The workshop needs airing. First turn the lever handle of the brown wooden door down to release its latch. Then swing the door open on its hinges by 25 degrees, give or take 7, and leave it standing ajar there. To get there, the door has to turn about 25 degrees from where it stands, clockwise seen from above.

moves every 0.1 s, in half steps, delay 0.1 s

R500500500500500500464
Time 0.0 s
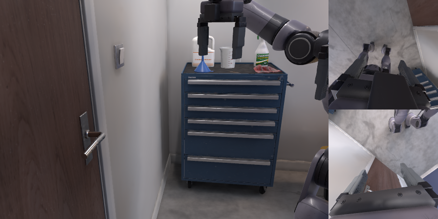C519 R532524417500600500568501426094e551487484 L577536353500600500433500574094e627493303

R498502499496504499500 L503498492
R493504496491508497500 L508496482
R485510489481518494500 L517494463499500497500
R477514482470530490500 L528490442498498495500
R469518479461538489500 L535488434496498492500
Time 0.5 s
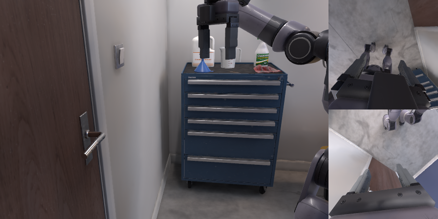C519 R530525415503599490560491421060e550491486 L579535347501600500432501574094e629493300

R466520476459540490500 L536488438498498493500e542492464
R462522474458542492500 L531492453e538482475
R456522474458542494500 L521494469499500497500e530480485
R452524473459544497500 L511496485499500497500e515488494
R448526474461546497500 Le504494499
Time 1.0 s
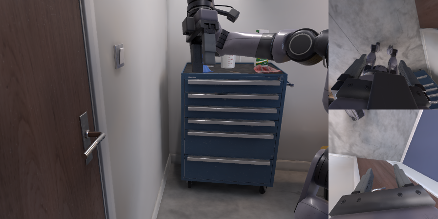C519 R519530409499588452526454415058e544521489 L587533335505600498432505573094e639490292

R448528474463548498500 L501500498
R443528474464548500500
R439530475466550501500
R436532476468552500500
R434534477471552499500
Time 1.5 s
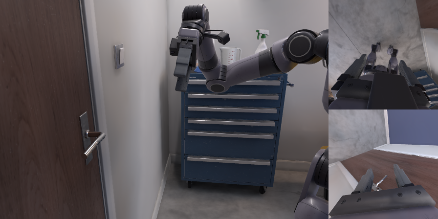C519 R504537402473568432490427432058e545552481 L587533334506600498432505573094e640490292

R430536476473554499500
R428538476475556498500
R426542475477556494500
R424544476479556488500e493532458
R422548476480556485500e486530442
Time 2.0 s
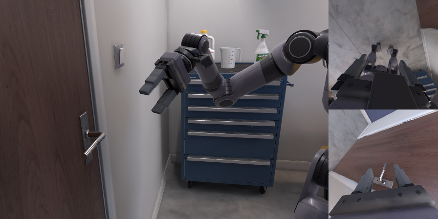C519 R485548396442553439460416464058e550565475 L587533335506600498432505573094e640490292

R420552473482552483500e483528431
R420554473483548482500e482524422
R424556470484542480500
R431554468489530483500
R440546471492518491500
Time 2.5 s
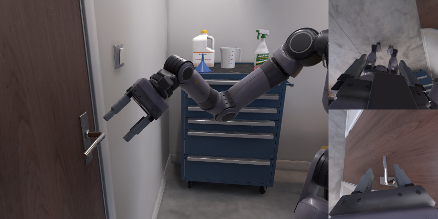C519 R463563388428557459437422503058e544572453 L587533334506600498432505573094e640490292

R453538478
R465528484
R478518490
R489508494
hold
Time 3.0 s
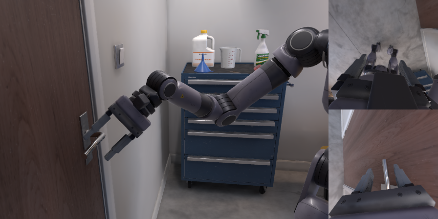C519 R454569384428557461436423506058e543571448 L587533334506600498432505573094e640490292

R498500499
R499500502501500498500
hold
R500500500500500500460
R486506497500500500460
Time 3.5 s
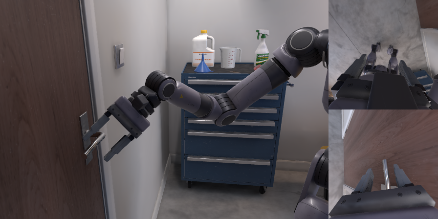C519 R454569384428557461436424506058e542571447 L587533334506600498432505573094e640490292

R467516491500502500460
R465518490
R480512495502500501460
R494506500504500499475
R497512501511500499500
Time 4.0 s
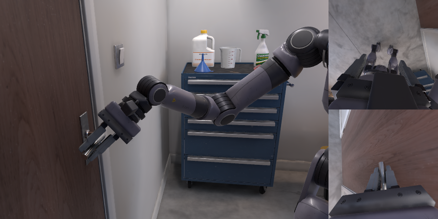C519 R449572382428558462436423505020e540569444 L587533335506600498432505573094e640490292

R497520501520500496500e487484502
R498528506529500495500e478472503
R499532508536500493500e473464504
R499534510541500493500e472458503
R500532513541498493500e473456499
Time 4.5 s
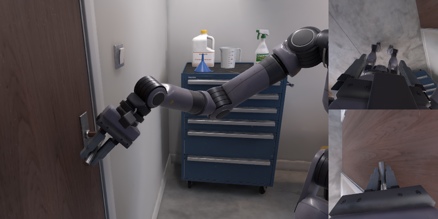C519 R449577384430567477433426489019e536564445 L587533334506600498432505573094e640490292

R499530515539498492500e477458494
R501530517541498493500e478460490
R502530520541498493500e479464487
R508526520538500494500e484470486
R520520515532502494500e486474487
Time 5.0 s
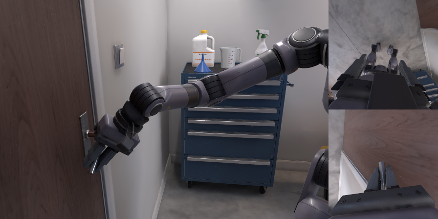C519 R449583387434575501429438466019e530554443 L587533334506600498432505573094e640490292

R541514503521506494500e491480497
R565506488507512498500e494484506
R580500475492514499500e496488511
R586494464482516502500e501498511
R584490459475516504500e500500506
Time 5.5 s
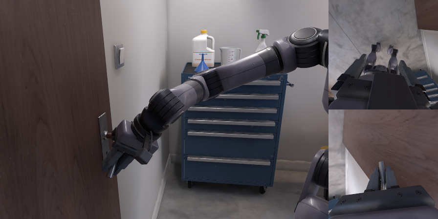C519 R463584384435575512426440470019e528549443 L587533334506600498432505573094e640490292

R581488454472514507500e499496504
R578484450470514509500e496490499
R576484450469514511500e494486492
R572482449469514511500e493484483
R573482447468512512500e492478474
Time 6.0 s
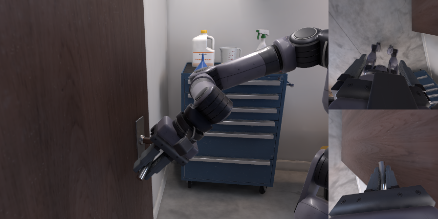C519 R483579372429570502430429499019e527547443 L587533335506600498432505573094e640490292

R572482444470512513500e490474461
R572482442472514514500e491472446
R565484446477512513500e495474439
R554490453482510509500e500480443
R537494466489506507500e503486454
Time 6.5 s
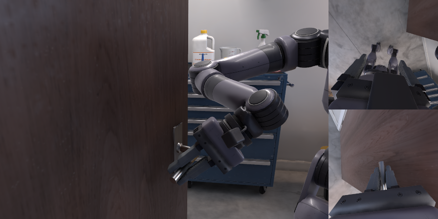C519 R502573359420560497442424527019e525540429 L587533335506600498432505573094e640490292

R521498475494504504500e502490469
R509500486e499490483
Re499496496
hold
hold
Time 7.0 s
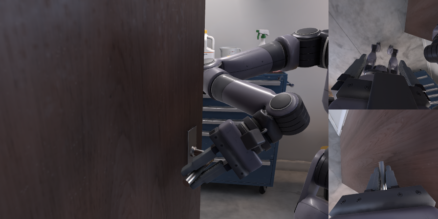C519 R506573356419559498444423531019e526538424 L587533335506600498432505573094e640490292

R496502494500498500540
R498502495500498500540
R498500495500498500540e498492499
R497500495500498500540e498490499
R497500495500498500540e498492499
R500502500500500500518
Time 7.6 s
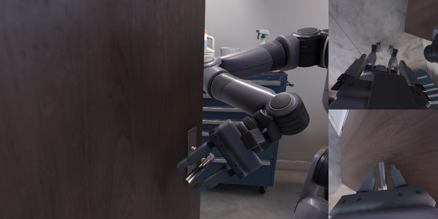C519 R505573355419559497443423531057e525537424 L587533334506600498432505573094e640490292

L500500500
hold
R502498501e498490499
R506496500e497482497
R513492500e498482495
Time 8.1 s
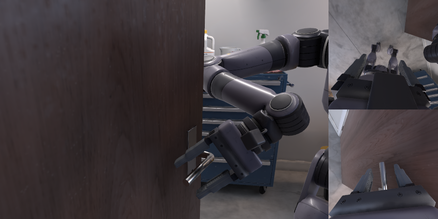C519 R506573355419558497444423531061e525536424 L587533334506600498432505573094e640490292

R525482500e497472490
R542468502e497456484
R552460501e500448477
R556460502e503446472
R546468503e504454476
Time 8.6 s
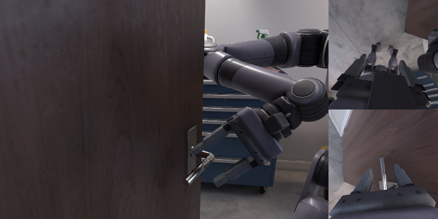C519 R515566356419558497444423531061e525527420 L587533334506600498432505573094e640490292

R532476500e506466483
R517488499e504482489
hold
hold
hold
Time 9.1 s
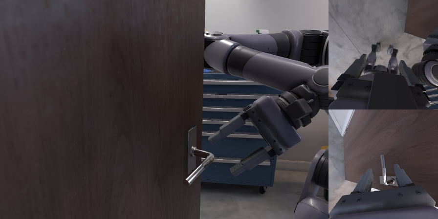C519 R522561356419559497443423531061e526519416 L587533334506600498432505573094e640490292

hold
hold
hold
hold
hold
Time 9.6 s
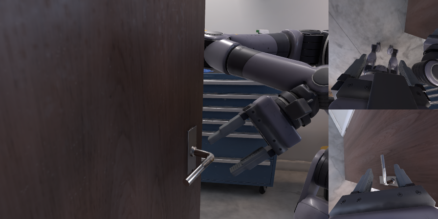C519 R521561356419559497443423531061e526519416 L587533334506600498432505573094e640490292

hold
hold
hold
hold
hold
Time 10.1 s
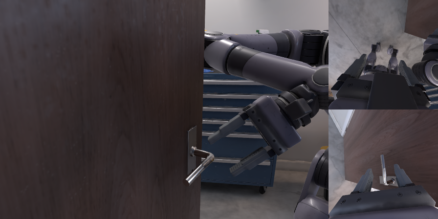C519 R521561356419559497443423531061e526519416 L587533334506600498432505573094e640490292

done
